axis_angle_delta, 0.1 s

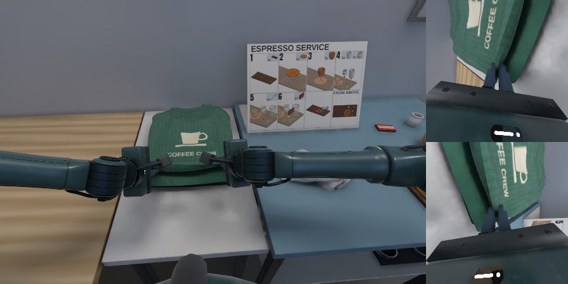R 519 -77 66, 69 19 -69, 70 2 71, 9. L 514 123 68, 70 -19 -69, -70 0 -71, 9. Base. Head -5 42. Camera 113 -7 512, 74 -7 -67, -9 -100 0

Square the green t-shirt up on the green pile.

right position: -0.4 -0.1 -0.1; rotation: -0.40 0.79 -0.46 0.1; gripper: 0.7
left position: -0.4 -0.1 0.0; gripper: 0.7
base: 0.0 0.0 0.0
